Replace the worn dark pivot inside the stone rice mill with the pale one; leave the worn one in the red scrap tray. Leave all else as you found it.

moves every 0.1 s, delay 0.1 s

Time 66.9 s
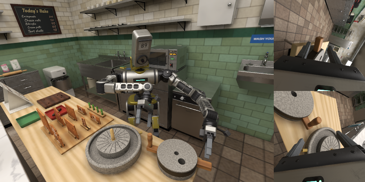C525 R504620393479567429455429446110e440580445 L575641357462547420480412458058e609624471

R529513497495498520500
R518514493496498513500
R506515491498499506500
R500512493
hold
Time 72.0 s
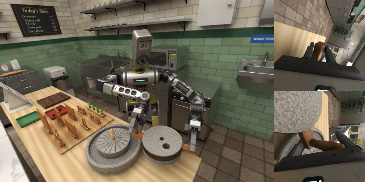C525 R487620377467557425478418447105e439576446 L552626353465548420480413456036e600620461

R468462510498499500500 L469460514
R468465511 L469463514499499501500
R466468511497499501500 L467467514
R466471512497499501500 L466470515499499501500
R464476512 L465475516
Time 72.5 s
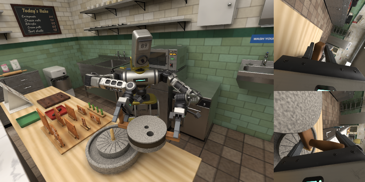C525 R469605381469557424479418447105e420569453 L534612359467548419482412456036e593616455

R464479513498499500500 L464478516
R462484513498498500500 L463482516500499501500
R461486513 L462485517
R460489513497499501500e467503525 L461488517500499501500
R461490513497499501500e468505527 L462490517500499501500
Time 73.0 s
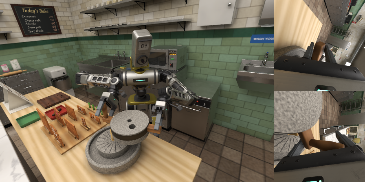C525 R448600386471558424480418446105e401569464 L514606366468548418483412456036e583614449

R462491513e470508528 L463491518500499501500
R464490513498499501500e473508528 L464490517501499501500
R469489511497498501500e479507525 L470489515
R476490510e483505522 L477490513
R485491508 L485492510500499501500
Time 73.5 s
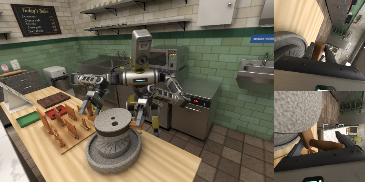C525 R427600392473558423481418446105e386574479 L494605373470548417484412455036e569613445

R492490506 L492491507
L498490505
hold
hold
hold
